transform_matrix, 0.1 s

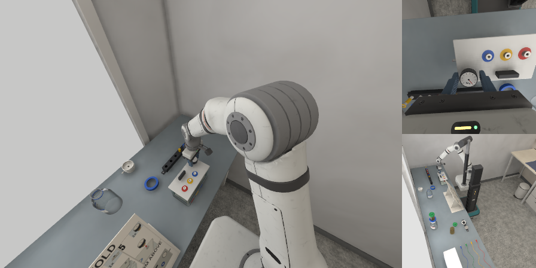R 301 435 150, 1 1 -100, -100 -3 -1, 49. Base. Head 33 46. Camera -9 193 755, 59 37 -72, 54 -84 0
matrix: 0.034 -0.999 0.005 0.301 -0.999 -0.034 0.007 0.435 -0.007 -0.006 -1.000 0.150; gripper: 0.049
base: 0.000 0.000 0.000
head: 0.567 0.804

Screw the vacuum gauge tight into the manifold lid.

matrix: 0.473 -0.881 0.008 0.301 -0.881 -0.473 0.003 0.435 0.001 -0.008 -1.000 0.151
